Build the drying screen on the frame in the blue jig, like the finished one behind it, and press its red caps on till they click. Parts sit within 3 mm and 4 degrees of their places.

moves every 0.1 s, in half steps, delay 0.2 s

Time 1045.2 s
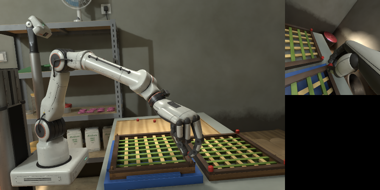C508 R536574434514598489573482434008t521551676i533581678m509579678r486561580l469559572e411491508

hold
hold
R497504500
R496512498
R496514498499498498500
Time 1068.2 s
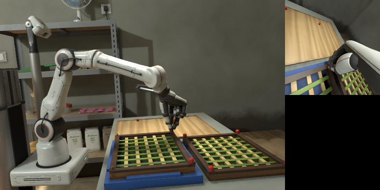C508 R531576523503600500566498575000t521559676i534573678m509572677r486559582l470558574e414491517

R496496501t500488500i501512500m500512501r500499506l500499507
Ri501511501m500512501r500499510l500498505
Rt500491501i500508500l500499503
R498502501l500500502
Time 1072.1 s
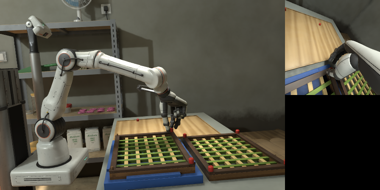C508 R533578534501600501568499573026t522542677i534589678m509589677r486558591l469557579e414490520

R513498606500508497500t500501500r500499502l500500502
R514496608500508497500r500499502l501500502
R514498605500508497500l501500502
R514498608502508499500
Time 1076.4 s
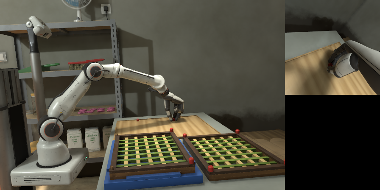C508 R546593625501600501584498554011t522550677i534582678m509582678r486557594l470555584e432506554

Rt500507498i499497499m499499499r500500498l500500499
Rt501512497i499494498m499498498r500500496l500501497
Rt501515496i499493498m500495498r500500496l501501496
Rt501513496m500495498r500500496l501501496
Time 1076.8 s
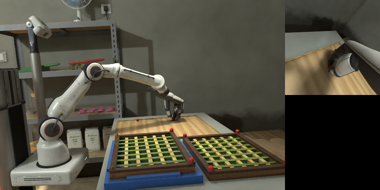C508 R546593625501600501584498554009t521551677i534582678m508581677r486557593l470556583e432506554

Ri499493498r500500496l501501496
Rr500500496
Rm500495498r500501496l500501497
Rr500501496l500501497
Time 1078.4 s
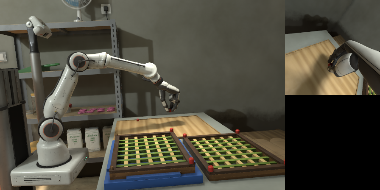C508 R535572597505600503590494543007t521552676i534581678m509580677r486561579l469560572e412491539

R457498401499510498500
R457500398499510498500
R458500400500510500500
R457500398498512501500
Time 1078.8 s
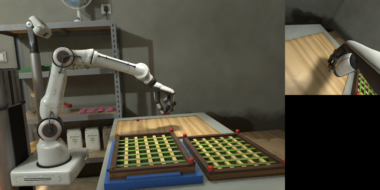C508 R527571576507600503593492535007t521552676i534581678m509580677r486561579l469560572e398485531

R457498398498512501500
R457498401499510498500i498492497
R458500400499510498500
R458500400498512501500
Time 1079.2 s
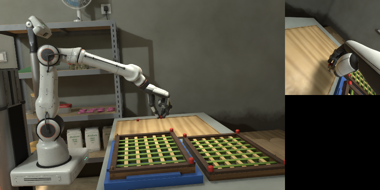C508 R519571557509600503595491528007t521552676i534581678m509580677r486561579l469560572e384483526

R458500400498512501500
R457500398499510498500
R459500401499510498500
R459500401498512501500
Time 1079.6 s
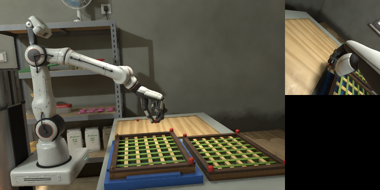C508 R510571534511599503597489520007t521552676i534581678m509580677r486561579l469560572e372483525

R458500400498512501500
R458500400497510500500
R460500398497510500500
R460502398499512498500
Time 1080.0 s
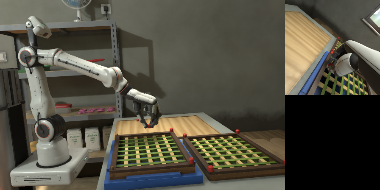C508 R500571510513599502599487511007t521552676i534581678m509580677r486561579l469560572e365484529

R459500401499512498500
R458500400497512500500
R460500398498512501500
R461502400498510501500
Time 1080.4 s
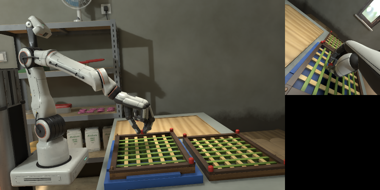C508 R491571488515599501599485502007t521552676i534581678m509580677r486561579l469560572e364485534

R461500400497510500500
R460500398499512498500
R460500398499512498500
R459502401497512500500
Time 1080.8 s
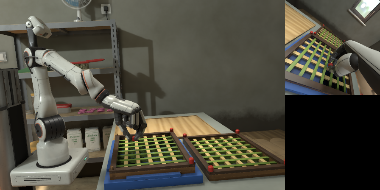C508 R482571466517599500598483494007t521552676i534581678m509580677r486561579l469560572e369484535

R459500401497512500500
R461502403500512500500t503512497
R463502406499510498500
R465502414497510500500
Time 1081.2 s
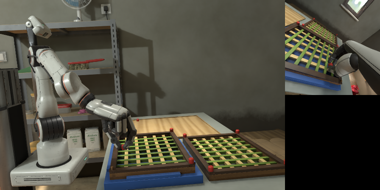C508 R475571447518598499597482486007t521552676i534581678m509580677r486561579l469560572e376483530

R471502428497508500500
R481508449498506501500
R486512467498504501500
R493508485
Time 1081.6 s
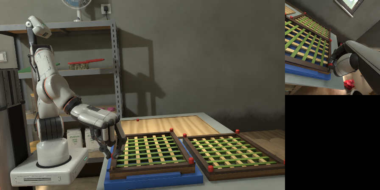C508 R468573430519598497596481481007t522552677i534581678m509580677r486561579l469560572e381483522

hold
hold
hold
hold
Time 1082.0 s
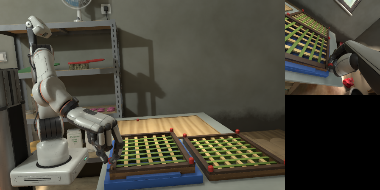C508 R468574429518598497596481480007t522552677i534581678m509580677r486561579l469560572e381483521

hold
R501500504
hold
hold
hold
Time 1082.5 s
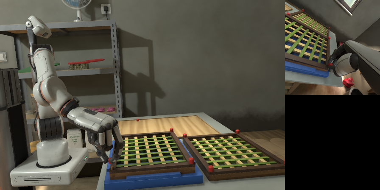C508 R468574429518598496596481480007t522552677i534581678m509580677r486561579l469560572e381483521

R499508498
R497516497
R497516497
R499512498
R500506500
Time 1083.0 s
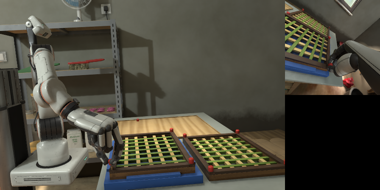C508 R468576429518598496596481480007t522552677i534581678m509580677r486561579l469560572e382483520

R503502500
R506500501
hold
R503500500500502503500
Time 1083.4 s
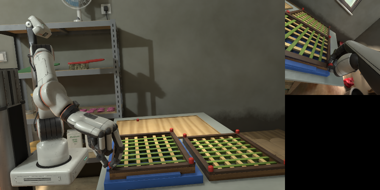C508 R468577429518598496596481480007t522552677i534581678m509580677r486561579l469560572e382483519

R503502500499502506500
R504502499503500513500
R507500499504498517500t501512496m500496498
R504500499502500512500
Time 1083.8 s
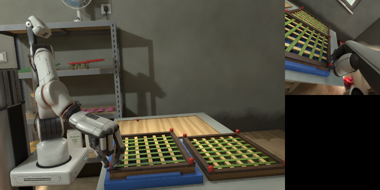C508 R468578429515599497597485479007t522552677i534581678m509580677r486561579l469560572e383483518

hold
R498498501498500501500
hold
R500498500
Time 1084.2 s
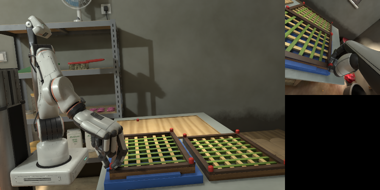C508 R469578429507600498598492480007t521552677i534581678m509580677r486561579l469560572e384484517

R500500500t501509497i499494498m500497499
R503502500502500506500t500503499i499498499m500499499
R504502499505500512500t500499500i500501500m500501500
Rt500499500i500502500m500501500
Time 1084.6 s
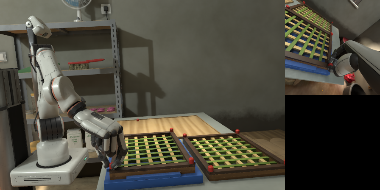C508 R469578429505600499598494480008t521551677i534581678m509580677r486561579l469560572e384484516

Rt500498500i500502500m500502500
Rt500498500i500502500m500503500
R498496501i500502500
R501488502r500499501l500499501
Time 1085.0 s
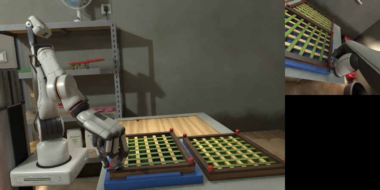C508 R469578428502600500598498480013t521549677i534583678m509583677r486561579l469560572e385484515

R501482502t501504500i500497500m500498501r500496514l501496513
R501484502t501506500i500495500m500496501r500496514
R500490500i499495500m500496500
R500494500t500505500i499494500m500494500
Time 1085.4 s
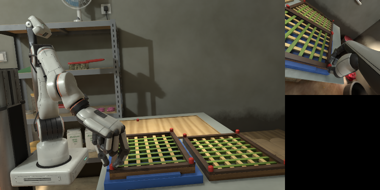C508 R469576429502600500598498480012t521550677i534583678m509583678r486558587l469556579e385484516

R498498501t500505500i500494500m500494500
R498504501t500505500i500494500
R500510500t500501499i500499499m500499499
R501518502t500504499i499497499m500497499r500500499l501500499
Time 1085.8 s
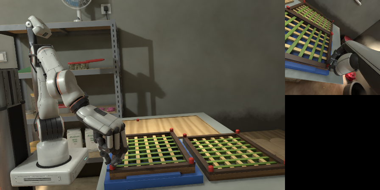C508 R469575429502600500598498480000t522557677i534575678m509575678r486557594l470556585e384484516

R500526503t500509497i499495498m500495498r500500496l501500496
R500532503t501513496i499493498m499493497
R500540503r500500496l501501496
R501540504r500500496l501501496
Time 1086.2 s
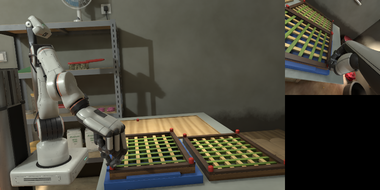C508 R469577428503600499598497479000t522558676i534573678m509574678r486557590l470556582e385484516

R503540503r500500496
Rr500501496l500501497
Rr500501496l500501497
R503536503
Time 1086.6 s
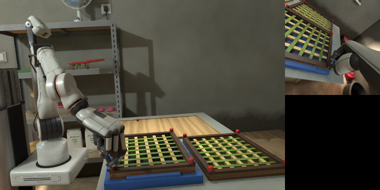C508 R469577428503600499598497479000t521559676i534573678m508572677r486557586l470557578e385484516

R503522503r499501496l500501497
R501508502501498502500t501511497
R501498502t501505498i499499499m500500499r500500501l501500500
R503492503t500495500i500507500m501508500r500500505l501498506
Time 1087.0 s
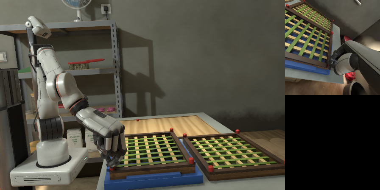C508 R469577428502600500598498480000t521560676i534573678m508572677r486558581l469558574e385484516

R503494503500500500500t500488501i501511501m501513501r500499506l500498505
Ri500510501r500499510l501498508
R500500500t500491501i500507500l500499506
R500504500i499503500r500501505l501499504
